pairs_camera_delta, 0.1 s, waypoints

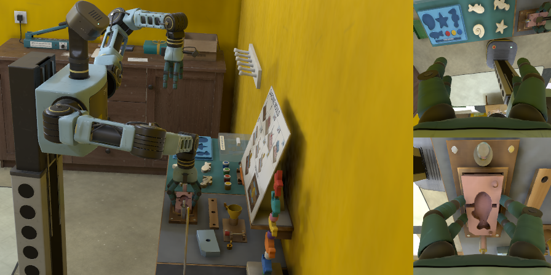R -80 218 1941, -7 92 40, 100 5 4, 49, tips 19 -32 130, 19 33 131, -19 33 131, -19 -32 131. L -126 -215 2084, -7 92 40, -12 39 -91, 112, tips 19 66 131, 19 -66 131, -19 -66 131, -19 66 131. Base. Camera 1011, 6 -92 -40

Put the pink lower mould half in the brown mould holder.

R: position x=+1 y=-1 z=-1 rotation rx=+0.1 ry=+0.2 rz=+0.1 grip=-5 thumb thumb_x=+0 thumb_y=-1 thumb_z=+0 index index_x=+0 index_y=+1 index_z=+0 middle middle_x=+0 middle_y=+1 middle_z=+0 ring ring_x=+0 ring_y=-1 ring_z=+0 | L: position x=+0 y=+1 z=-1 rotation rx=+0.0 ry=+0.0 rz=+0.0 | base forward=+0 left=+0 turn_left=+0.0
